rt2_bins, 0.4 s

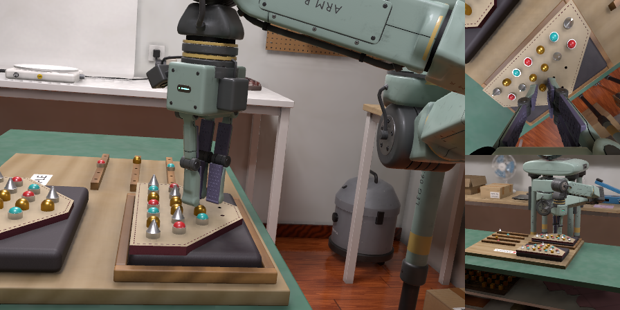R 608 198 85, 0 0 -100, -67 -74 0, 18. Camera 671 789 258, -16 -96 -21, -99 15 9

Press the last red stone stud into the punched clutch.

0 152 80 140 128 128 128 200
